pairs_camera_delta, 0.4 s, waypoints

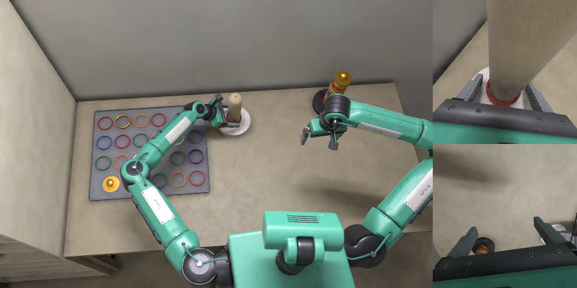R 361 -18 1335, 0 41 91, -99 13 -6, 110. L 77 -122 1657, 79 6 61, 24 89 -40, 84. Base. Camera 2281, 0 -41 -91

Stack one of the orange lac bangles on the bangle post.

R: position x=-1 y=+0 z=-1 rotation rx=+0.0 ry=+0.1 rz=-0.1 | L: position x=-6 y=+1 z=-3 rotation rx=+0.2 ry=-0.3 rz=-0.7 | base forward=+0 left=-1 turn_left=+0.0
